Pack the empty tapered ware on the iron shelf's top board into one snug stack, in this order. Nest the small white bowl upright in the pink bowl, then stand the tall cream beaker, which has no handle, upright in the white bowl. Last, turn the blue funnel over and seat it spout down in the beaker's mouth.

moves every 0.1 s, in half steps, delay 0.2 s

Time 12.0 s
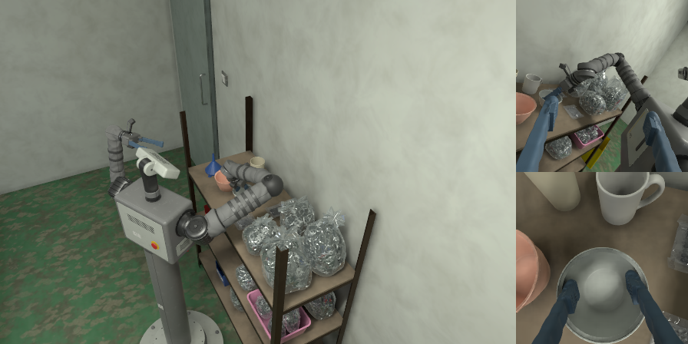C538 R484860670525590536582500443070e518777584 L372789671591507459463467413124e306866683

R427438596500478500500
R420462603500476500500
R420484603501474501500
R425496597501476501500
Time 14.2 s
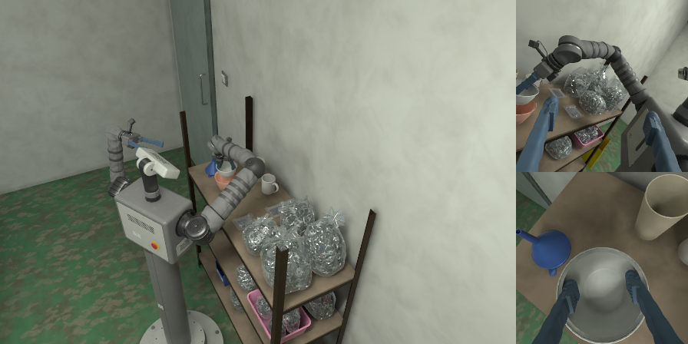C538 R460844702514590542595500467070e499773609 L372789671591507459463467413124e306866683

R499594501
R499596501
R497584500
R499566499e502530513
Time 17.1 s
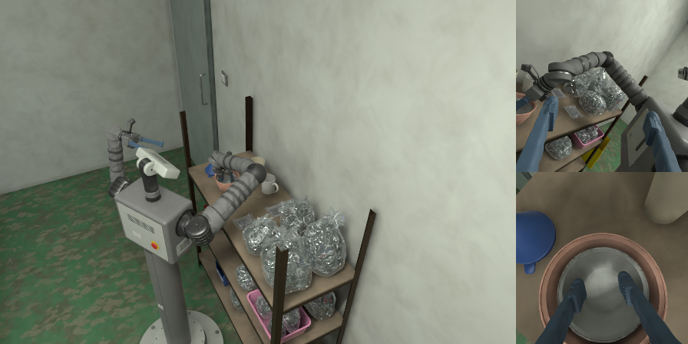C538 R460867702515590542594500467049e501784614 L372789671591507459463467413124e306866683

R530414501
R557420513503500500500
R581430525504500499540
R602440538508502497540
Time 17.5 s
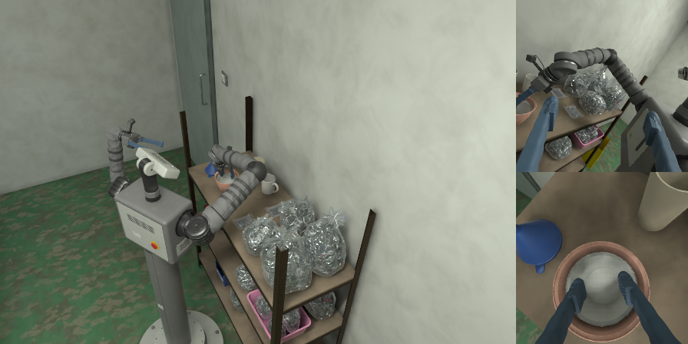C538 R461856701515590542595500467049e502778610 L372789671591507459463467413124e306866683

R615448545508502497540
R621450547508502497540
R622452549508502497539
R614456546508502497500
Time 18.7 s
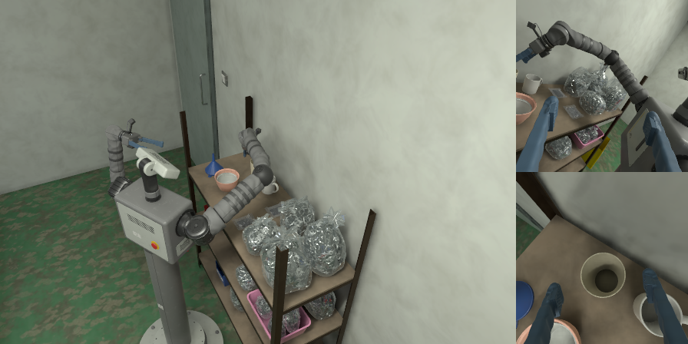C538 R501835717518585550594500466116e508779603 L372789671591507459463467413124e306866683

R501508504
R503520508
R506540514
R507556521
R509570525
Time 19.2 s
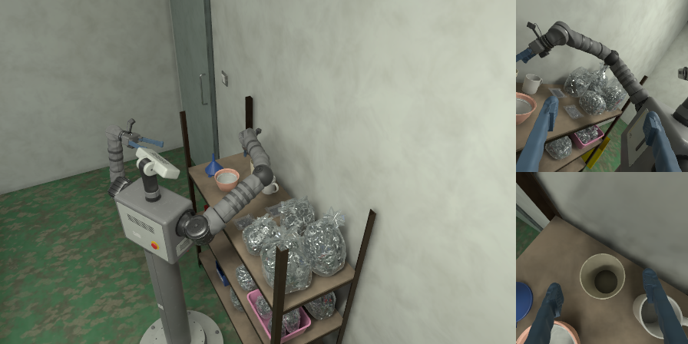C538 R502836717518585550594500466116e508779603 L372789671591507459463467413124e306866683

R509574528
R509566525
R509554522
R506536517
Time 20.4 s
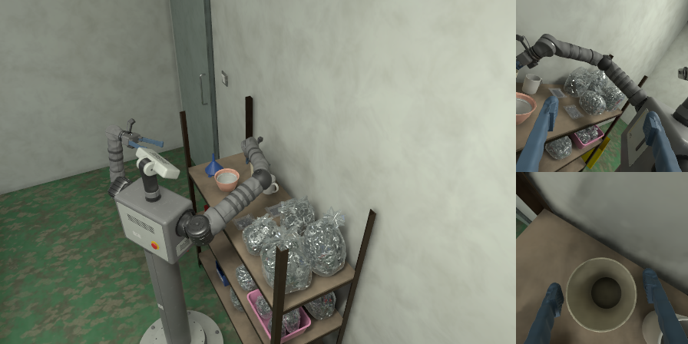C538 R504854724518585550594500466116e507790610 L372789671591507459463467413124e306866683

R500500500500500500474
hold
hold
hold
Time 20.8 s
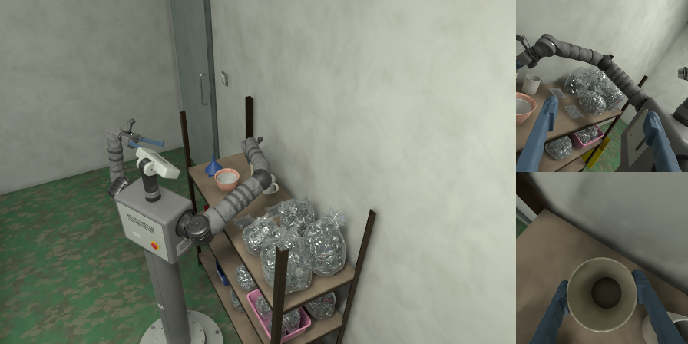C538 R504854724518585550594500466087e507790610 L372789671591507459463467413124e306866683

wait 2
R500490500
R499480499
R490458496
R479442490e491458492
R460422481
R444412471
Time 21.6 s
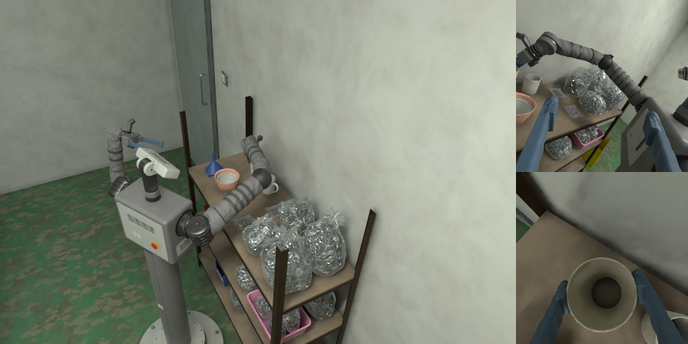C538 R504851724518585550594500466088e507789609 L372789671591507459463467413124e306866683

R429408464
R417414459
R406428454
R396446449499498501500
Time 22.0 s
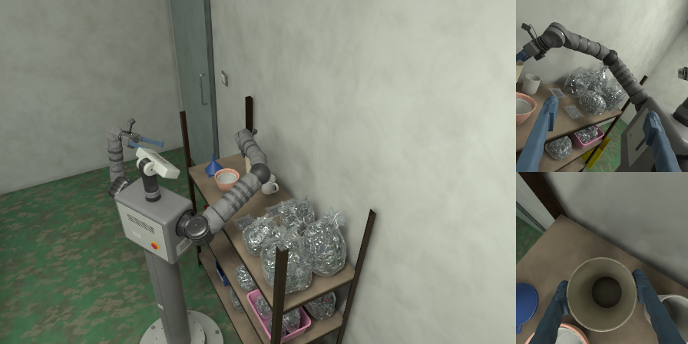C538 R495837720518584550594500466089e505780607 L372789671591507459463467413124e306866683

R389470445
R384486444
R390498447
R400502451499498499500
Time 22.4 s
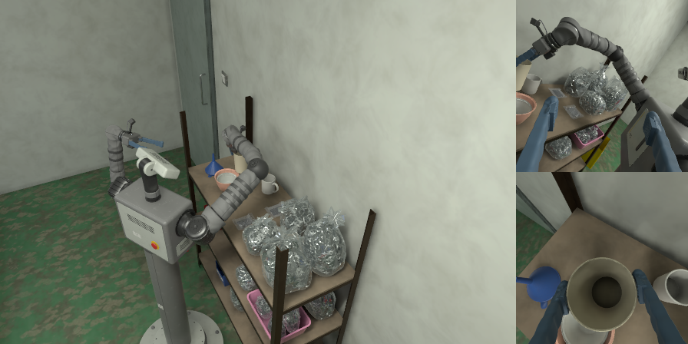C538 R478829711518585550594500467089e503771603 L372789671591507459463467413124e306866683

R422504463
R443504473
R467504485
hold
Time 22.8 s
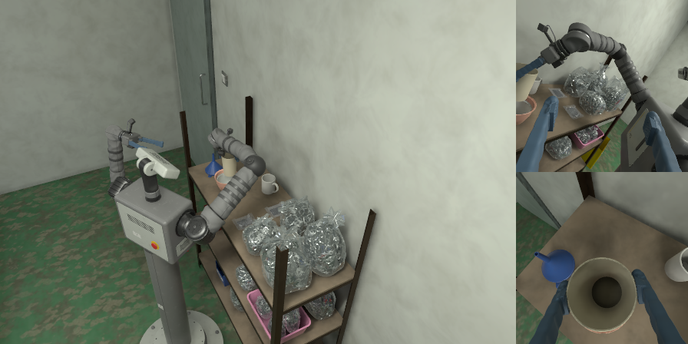C538 R463829704518584550595499467087e499766603 L372789671591507459463467413124e306866683

R494500497
hold
hold
hold
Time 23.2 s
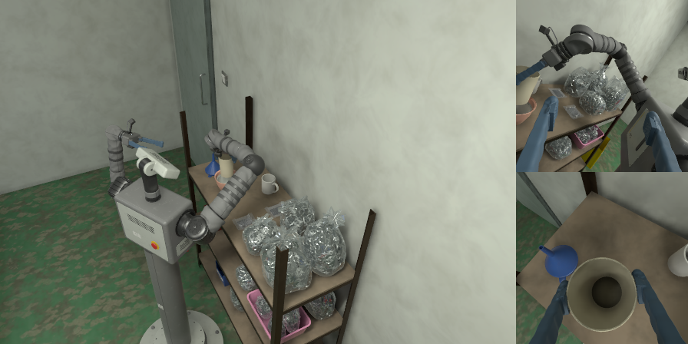C538 R460829703518585550595499467087e498765604 L372789671591507459463467413124e306866683

R500512500
R500526500
R500552500
R500572500
R500588500
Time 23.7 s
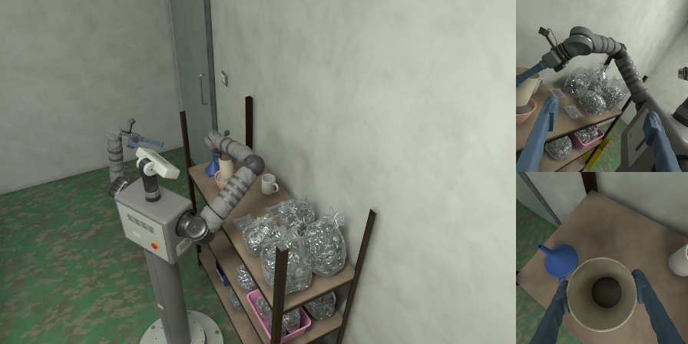C538 R460831703518585550595500467087e498766604 L372789671591507459463467413124e306866683

R500592500
R500580500
R499564499
R500542500e503516508
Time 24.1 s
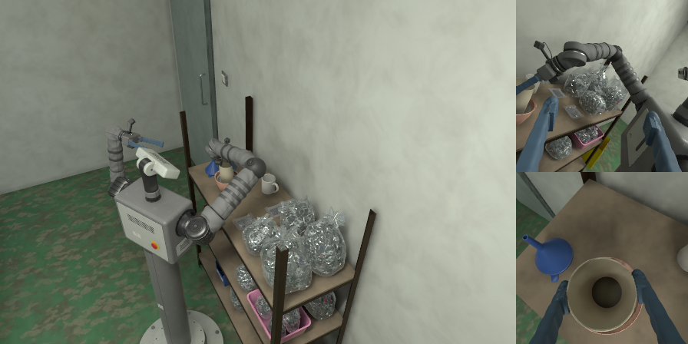C538 R460845703518585550595499467087e500771607 L372789671591507459463467413124e306866683

R500528500e501508504
hold
hold
hold
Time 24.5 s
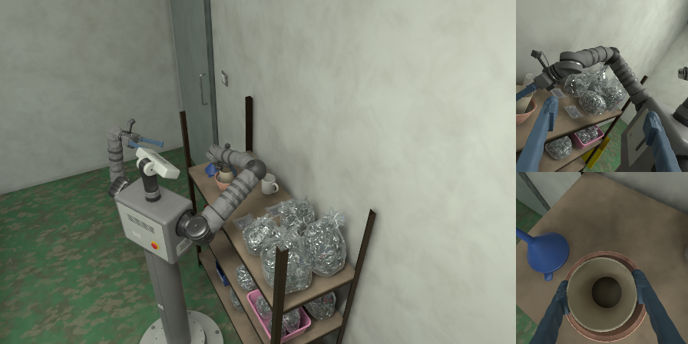C538 R460852703518585550595500468087e501775609 L372789671591507459463467413124e306866683

R500502500500500500523
hold
hold
hold
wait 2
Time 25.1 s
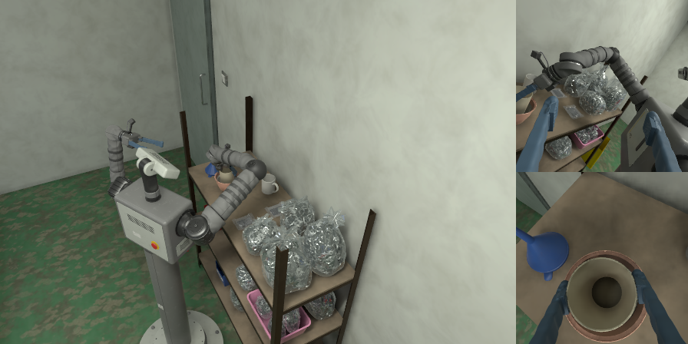C538 R460852703517585550595500468092e501775609 L372789671591507459463467413124e306866683

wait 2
R497488497
R497474494
R496450490
R493434490500498500500
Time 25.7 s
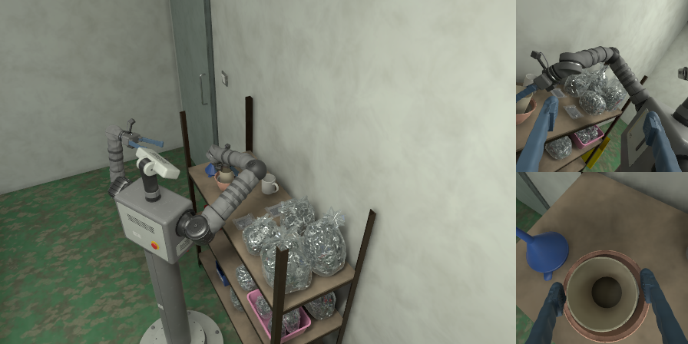C538 R460852703517585550595500468110e501775609 L372789671591507459463467413124e306866683

R482428505503496500500
R469434523503492500500
R451454556507486498500
R438476585510480498460
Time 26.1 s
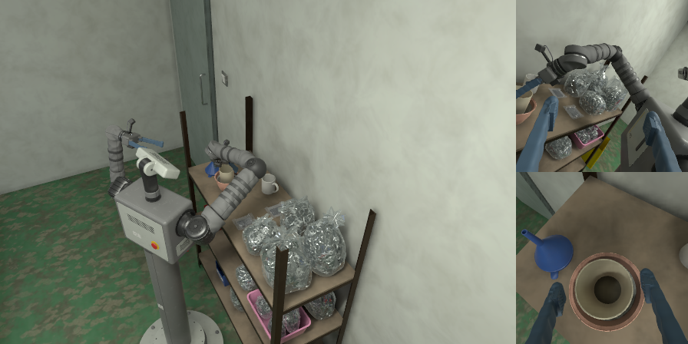C538 R458843702517584551595500468110e500771606 L372789671591507459463467413124e306866683

R428494606513476498460
R426504617513476498460
R427508616513476498500
R431508609513478498460
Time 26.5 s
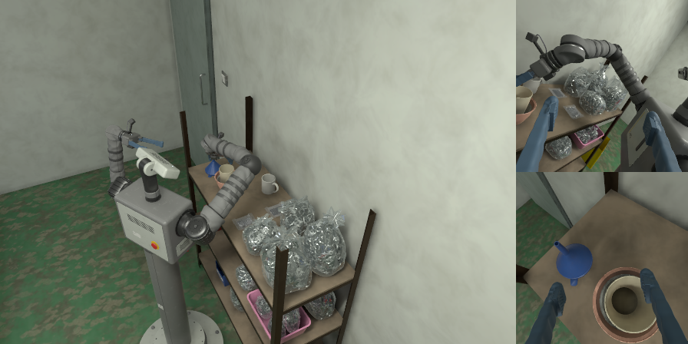C538 R450837713513582556597500477110e494771613 L372789671591507459463467413124e306866683

R445508586513482498469
R460506562510488498500
R478504534507492498500
hold
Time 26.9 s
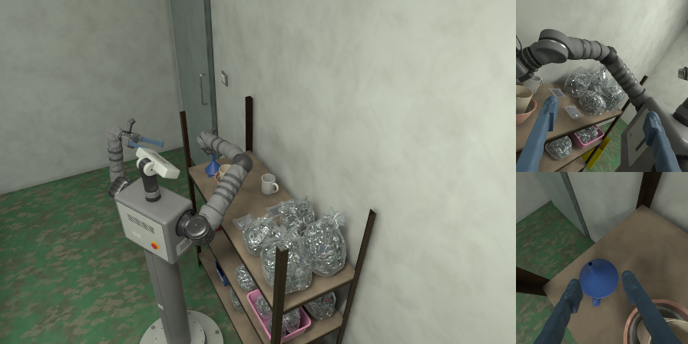C538 R439839730506579561599500489050e484778623 L372789671591507459463467413124e306866683

R497500506
hold
hold
hold
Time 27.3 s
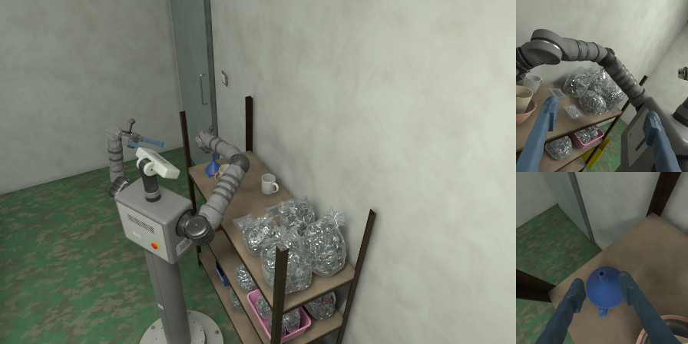C538 R436839734505577564600500493050e481780626 L372789671591507459463467413124e306866683

R501508504
R502518510
R503536520
R502550527
R501562534
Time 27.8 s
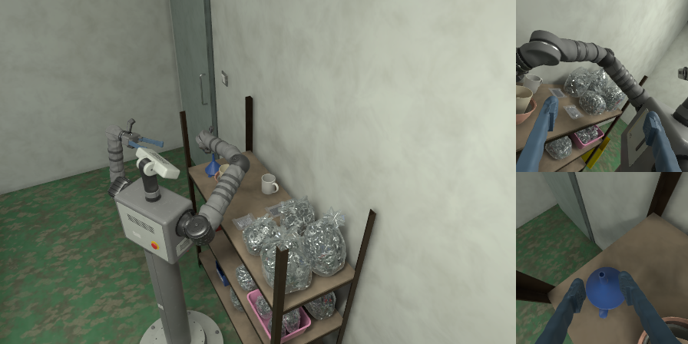C538 R436840735505577564600500493050e481781626 L372789671591507459463467413124e306866683

R503564537
R503558534
R502546527
R500532520
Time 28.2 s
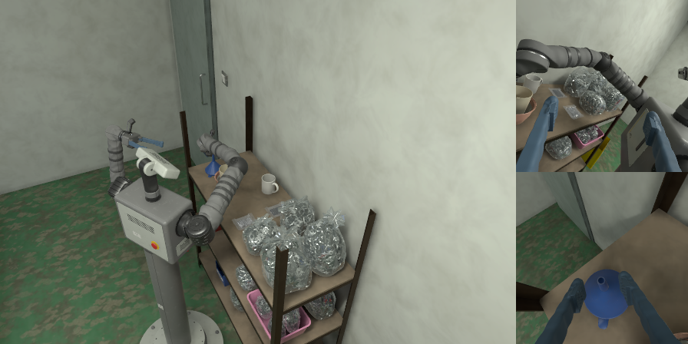C538 R436850741505577563600500493050e479787630 L372789671591507459463467413124e306866683

R500520514
hold
hold
hold
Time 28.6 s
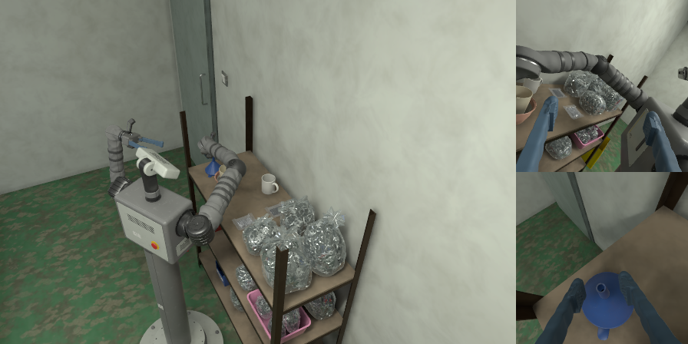C538 R436855744505577564600500493050e477792632 L372789671591507459463467413124e306866683

R500500500500500500460
R500500500500500500460
R500500500500500500460
R500500500500500500460
R500500500500500500471
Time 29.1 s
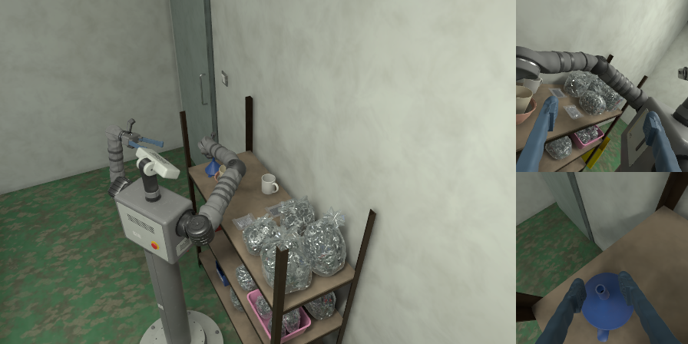C538 R437855744505577564600500493041e477793632 L372789671591507459463467413124e306866683

hold
hold
hold
hold
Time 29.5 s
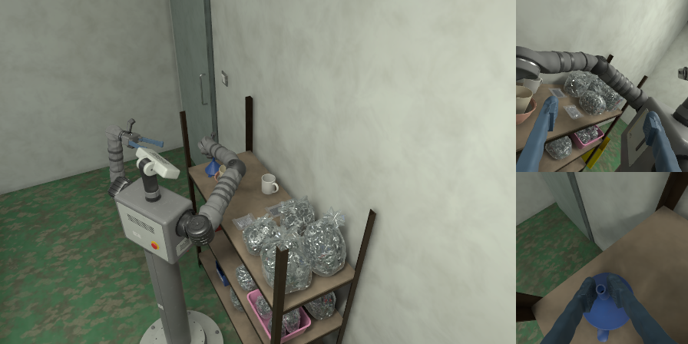C538 R437855744505577564600500493016e477793632 L372789671591507459463467413124e306866683

hold
R500490500
R501478499501500501500
R508456491504500504500
R517438483509500511500e542466471
R531420471516498518500
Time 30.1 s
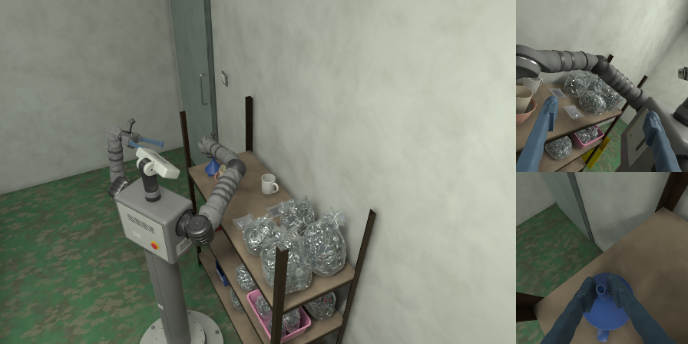C538 R437854744505577564600500493015e477792632 L372789671591507459463467413124e306866683

R545410460523496525500
R556406448527494529500
R563404441532494533500 L503500500
R567406437533494535500 L514496500501498501500
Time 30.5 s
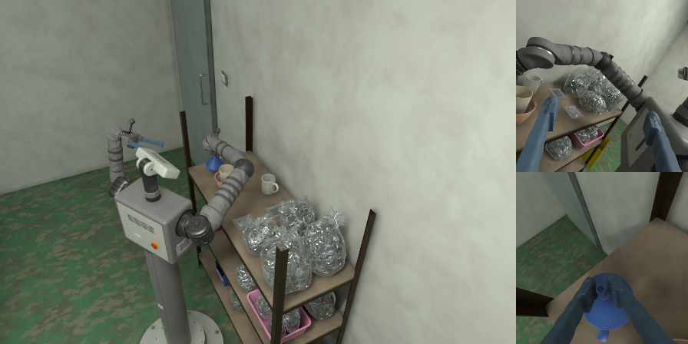C538 R442841739497571571599510494015e487787625 L372789671591507459463467413124e306866683

R570410434533496538500 L530490501
R571412432535496539500 L559480502504494504500
R574414429536494538500 L585470504503492506500
R575416428535494536500e587560378 L610462504506490508500e531438555
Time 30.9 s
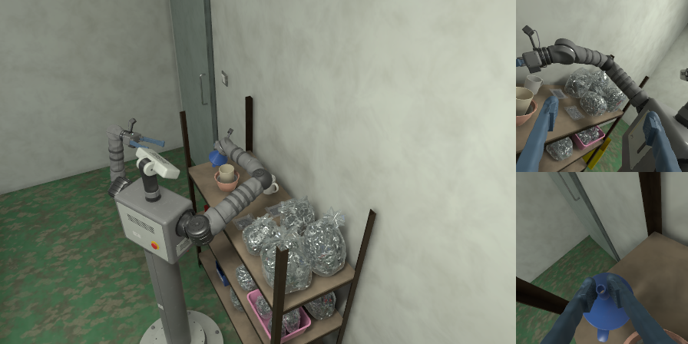C538 R452826729483555582595530500015e508789609 L374788671591508459464468413124e307865683

R577416427535494536500e576558378 L626456505507488507500e542426563
R575416428535494536500e562556382 L634452505507486507500e553416566
R577416427536496538500e550556385 L639450506507484507460e562410563
R578416428536496538500 L640450505507484507460
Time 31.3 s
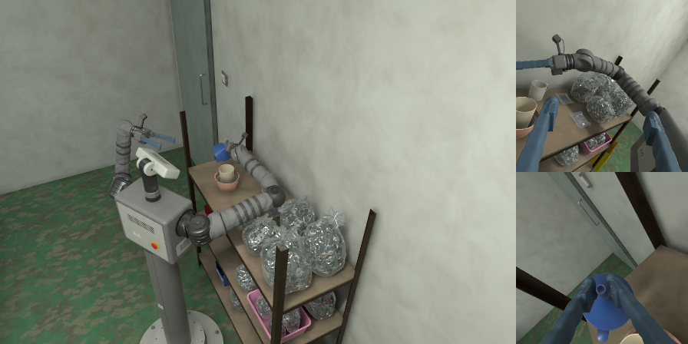C538 R464813718471533590587548510015e523799589 L392782672592513464470469410124e311856691

R575418428535496536500 L639450506507486507460
R567426437532496531500 L622456504506488506500
R557438447527496526500 L602462504504488504460
R553452451523496522500 L588468501506490503460
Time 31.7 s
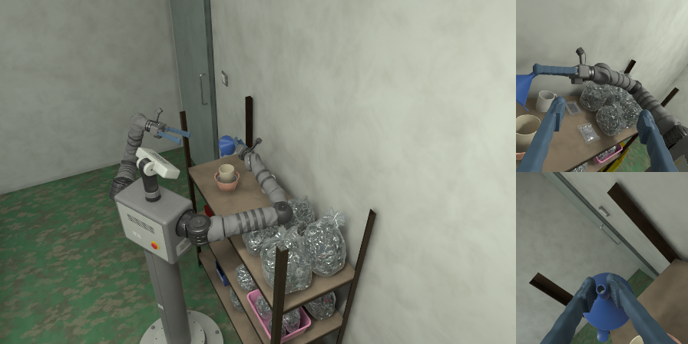C538 R476799706465509593576561523015e530807571 L414774673594519472478472407092e321841701

R547450454522496521500e506514448 L583470500506490503472
R545450460522498521500e505554460 L581472506504490504500
R549448455520498522500e501592470 L582470501504490504500
R557450450522496524500e495612476 L590468499504490504500
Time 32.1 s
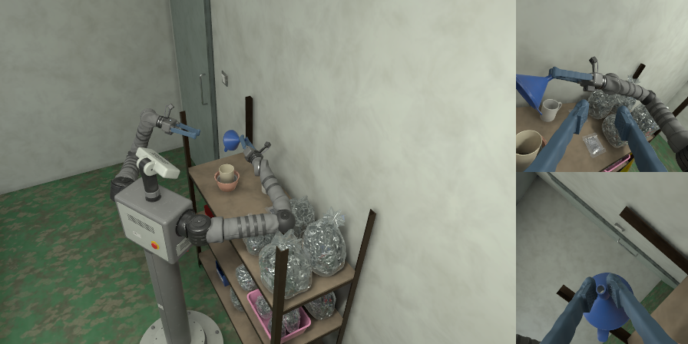C538 R484790699463492593567567533015e532809560 L428769674595522477483474405040e331830706

R575452439524496529500e487628479 L613462498506490506500
R578432428532496533500 L627456498507488507500
R575428425532496536500 L629450508507486507500
R592430414535496539500 L646448491509486508500e604412484
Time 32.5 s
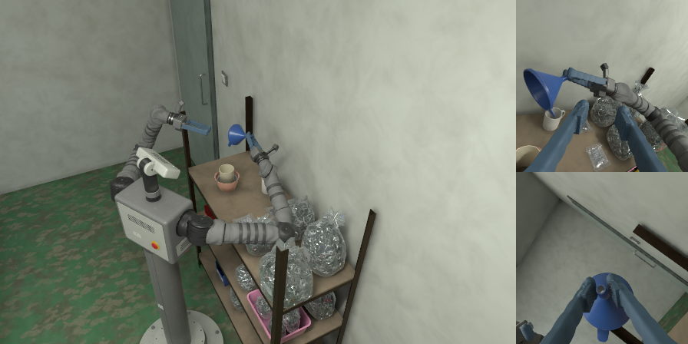C538 R491780692463476590557570542015e532824556 L443764675595526483489476404040e342820707

R602460418530494541500 L660452485509486508500
R605478421529492542500 L657458475509488508500
R603516436520490542500 L641466465509490508500
R586538455513490535500 L614478472507492507500
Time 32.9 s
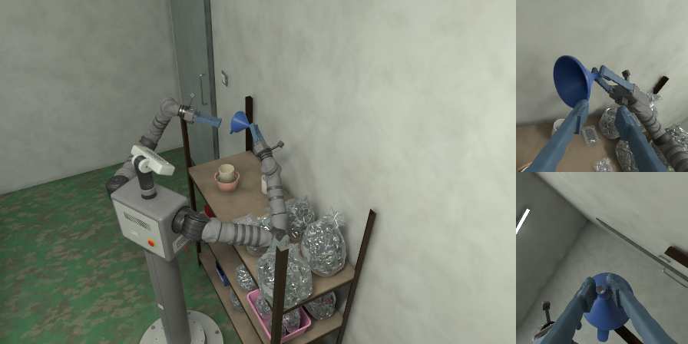C538 R498760682467455583548567556015e529838556 L458756680595529491497478402040e357806705

R582530463 L583490470
L521486481503496500500
R497494500
R497500506500500500500 L499502510499498499500
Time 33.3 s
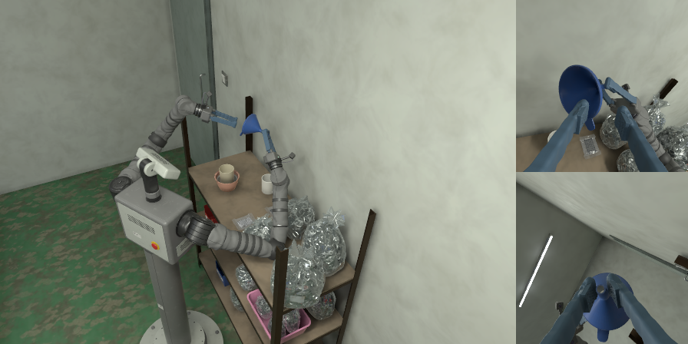C538 R512762671473443577535569564015e523854559 L476752673594533494500482402040e367797702

hold
R499500499
L501502501
R500500500 L500500497
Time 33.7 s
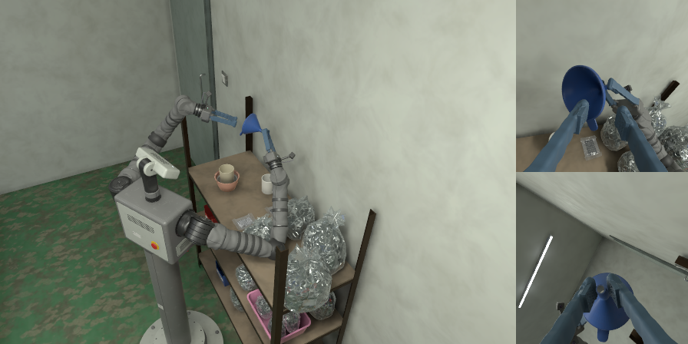C538 R511762673473443577535569563015e523853558 L476752675595532495502481402040e367797702

hold
L506502500
R500498500 L516506498
L534512497500498500500
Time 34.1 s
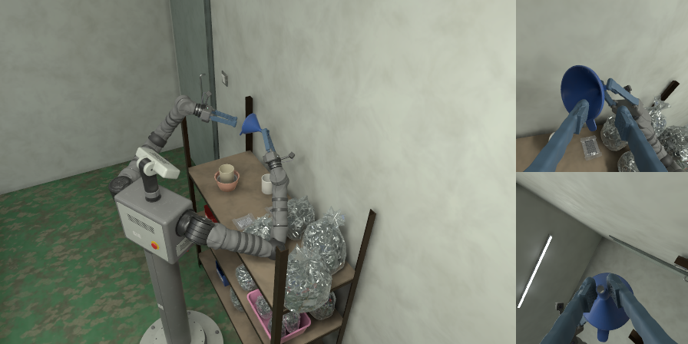C538 R511762673473443577535569563015e523853559 L475753675595532495501481402040e367797702

L552520495
R500500500 L562524493500496500500
L564524495
L552520495
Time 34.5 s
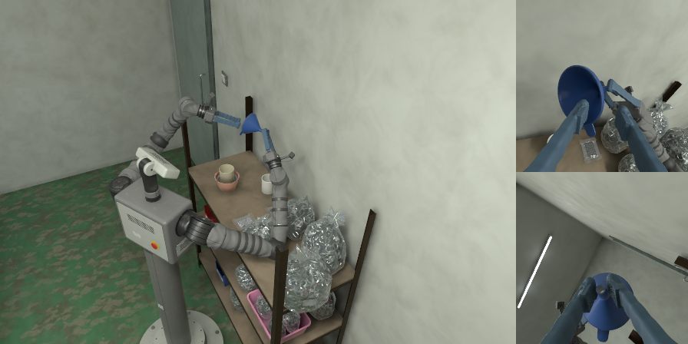C538 R511762673473443577535569563015e523853559 L481755675595532496502481402040e370797701

L538512498
L523508500
L511504500
hold
